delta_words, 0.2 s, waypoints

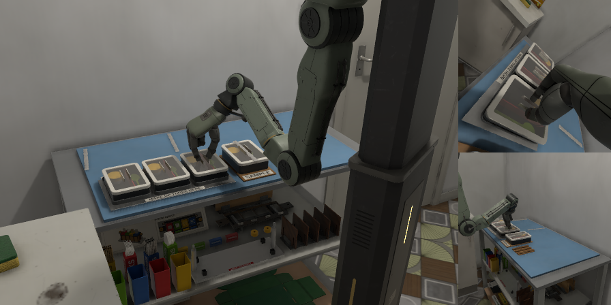R -86 697 1366, -7 99 12, -93 -2 -36, 10, tips 20 32 149, 22 68 151, 8 54 76, -14 52 67. Base. Camera 1599, 0 45 89, 100 -1 0

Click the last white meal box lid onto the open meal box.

R right 1 down 7 tipnear 1 tipright 1 close 10t501515497i502486495m500500500r500500500 B500500500
